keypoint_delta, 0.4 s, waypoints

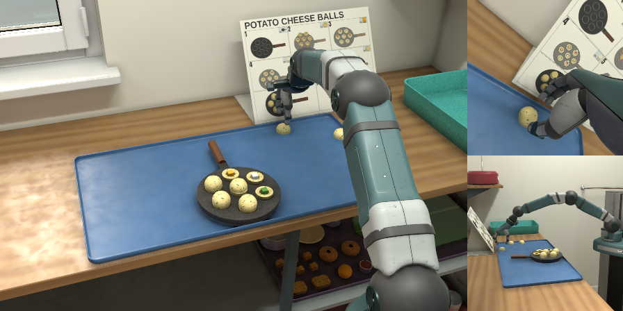R 149 716 1239, 0 100 0, -14 0 99, 44, tips 15 17 125, 24 76 125, 7 76 125. Base. Camera 775, 0 57 82, 100 -1 0

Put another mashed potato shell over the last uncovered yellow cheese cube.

R500510499501501498499499506t500500500i500500500m500500500 B500500500
